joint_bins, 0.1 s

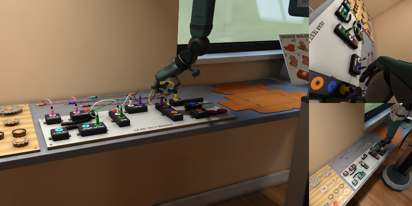R joints 57 74 103 -38 -31, 342 -440 87, -18 -29 -94, 85 -53 0, 6, tips 18 31 107, 18 62 108, 6 43 75. Torso joints 897. Base. Camera 931 570 426, -45 -84 -31, -88 47 2

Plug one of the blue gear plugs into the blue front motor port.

131 117 138 124 128 20 128 128 128 128 128 128 128 128 128 128 128 128 128
